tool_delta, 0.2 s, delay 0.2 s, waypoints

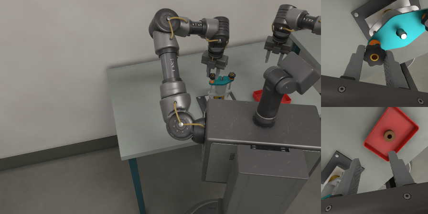R 510 940 1123, 0 100 0, 91 0 -42, 46. L 213 959 1053, 0 100 0, 88 0 -48, 31. Base. Camera 1172, -3 74 67, 100 4 0

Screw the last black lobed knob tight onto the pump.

R500500501500500501500 L501500509500500501491 B500500499
